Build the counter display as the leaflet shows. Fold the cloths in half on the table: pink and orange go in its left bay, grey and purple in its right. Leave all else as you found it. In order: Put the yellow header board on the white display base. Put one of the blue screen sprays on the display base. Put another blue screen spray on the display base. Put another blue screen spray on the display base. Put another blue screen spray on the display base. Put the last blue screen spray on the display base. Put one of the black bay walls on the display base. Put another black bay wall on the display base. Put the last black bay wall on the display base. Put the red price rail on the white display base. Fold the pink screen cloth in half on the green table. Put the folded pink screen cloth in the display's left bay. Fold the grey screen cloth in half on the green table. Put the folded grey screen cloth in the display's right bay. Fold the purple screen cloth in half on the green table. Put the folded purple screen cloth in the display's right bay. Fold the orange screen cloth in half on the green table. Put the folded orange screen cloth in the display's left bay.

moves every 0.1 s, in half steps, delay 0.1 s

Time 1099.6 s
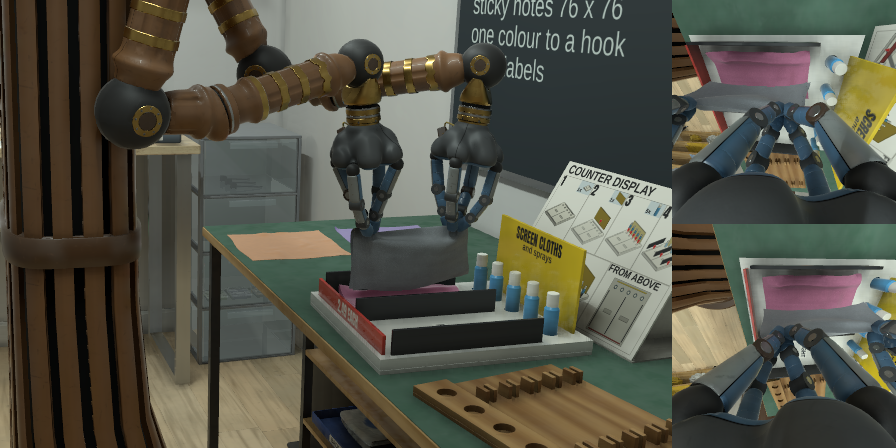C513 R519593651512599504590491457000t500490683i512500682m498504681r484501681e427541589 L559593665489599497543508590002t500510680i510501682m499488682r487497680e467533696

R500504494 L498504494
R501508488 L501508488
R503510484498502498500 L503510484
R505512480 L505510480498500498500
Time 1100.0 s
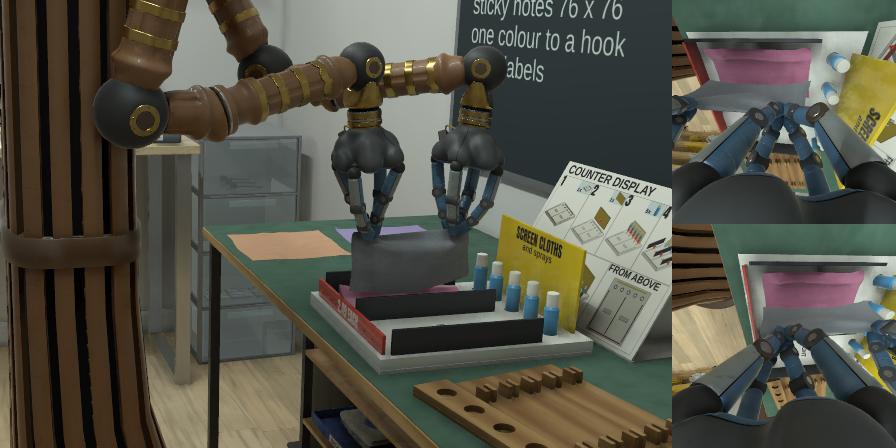C513 R520595648512599504590491457000t500490683i512500682m498504681r484501681e426541589 L559595662489599497543508590002t500510680i510501682m499488682r487497680e468532695

R506512476498500500500 L508512479
R506514472496500500500 L508514473496500498500
R510514469496500498500 L510514469
R511514465494500498500 L511512467494500498500
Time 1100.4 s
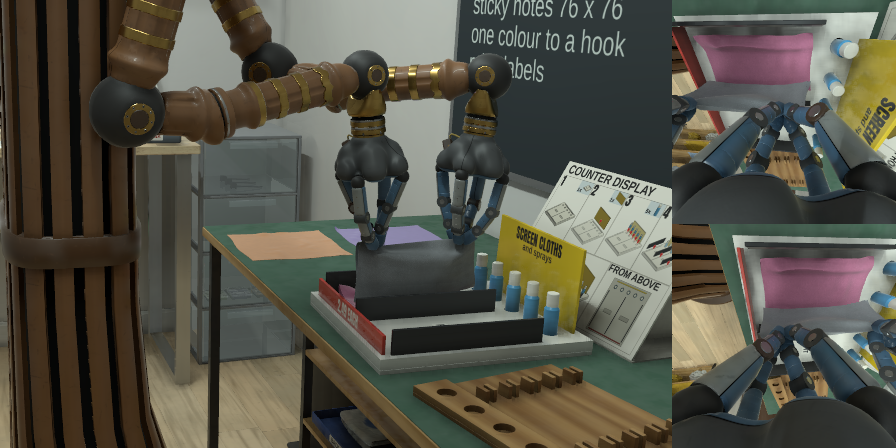C513 R522598643512599502590490457000t500490683i512500682m498504681r484501681e425540588 L561598657489599495543509590002t500510680i510501682m499488682r487497680e469531694

R511512465492500497500 L511510465492500497500t500487493i478499488m501522487r519503489
R511512467492500497500 L511510467492500495500t500485491i475499485m501525485r522503487
R513512467492500495500 L511512467492500495500t500487493i478499487m501522487r519503489
R513514467492500495500 L511514467490500495500t500485491i475499485m501525485r521503487
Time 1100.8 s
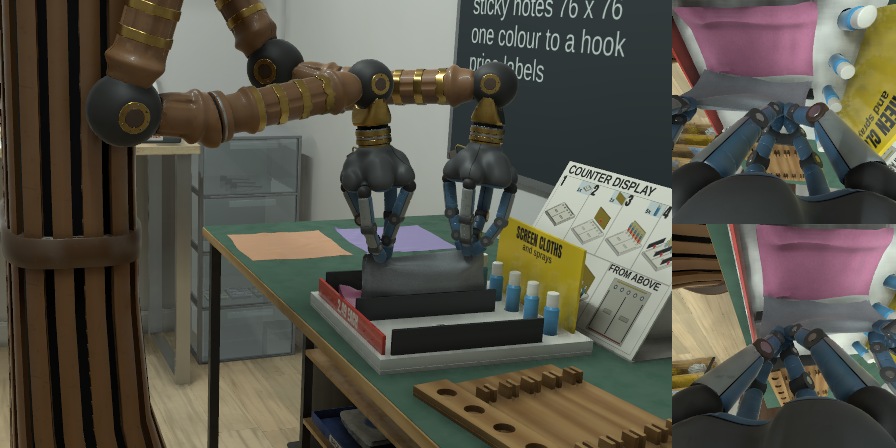C513 R525601635514599497589486457000t500490683i512500682m498504681r484501681e424540588 L564601649491599490543513589002t500510680i510501683m499488682r487497680e472529692

R510516469492500497500 L512514469490500495500t500487493i478499487m501522487r519503489
R508518469492500497500 L510518471492500497500t500485491i475499485m501525485r521503487
R510520469492500495500 L510520471492500497500t500483490i472499483m501528483r524503485
R510520469492500495500 L510520471492498495500t500481488i469499480m501531480r527503482
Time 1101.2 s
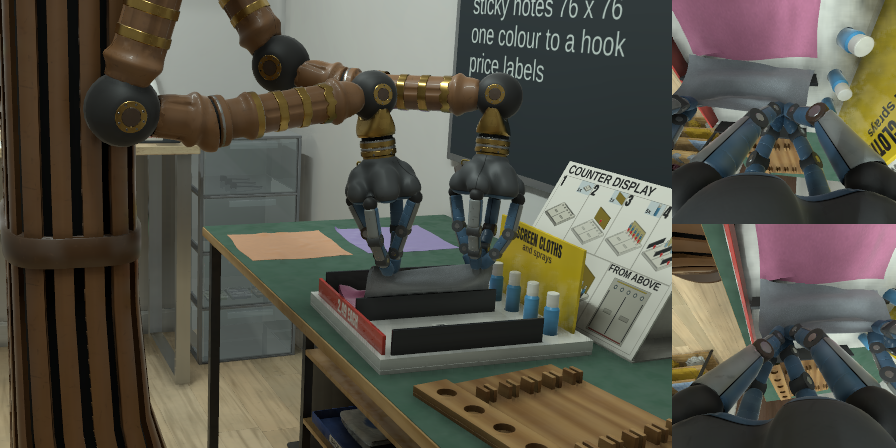C513 R528605627516598491589482459000t500490683i512500682m498504681r484501681e424540587 L567605641492598484543518588002t500510680i510501683m499488682r487497680e475527689

R508520471492500497500 L510518469490498495500t500479487i466499477m501533477r530503480
R508518471490500497500 L508518471490500495500t500477486i463499475m501536475r532503478
R510518471490500495500 L508518473490500495500
R510520469490500495500 L510518471488500495500
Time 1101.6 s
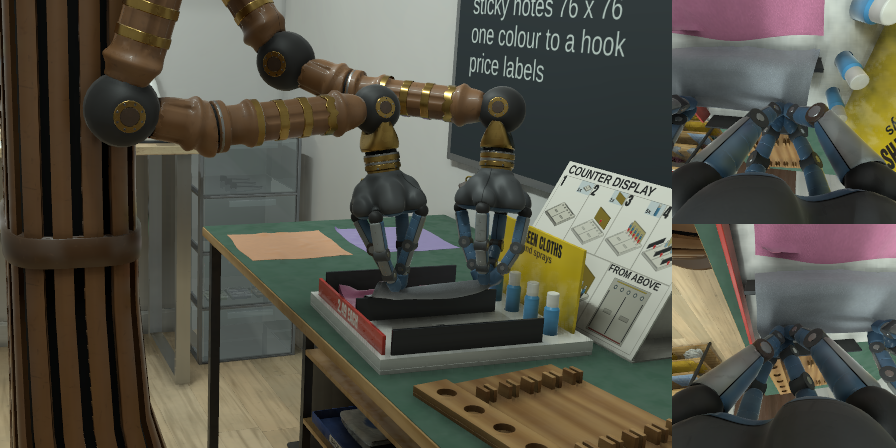C513 R531610620518597485589477460000t500490683i512500682m498504681r484501681e423540587 L570610634495597478544522587001t500510680i509501683m499489682r488497680e477526687

R510518469488500495500 L512516469488500493500t500478485
R510518471488500495500 L510516469488500493500
R508518471488500495500 L508518471488500495500
R508518469488500495500 L508518471488500495500
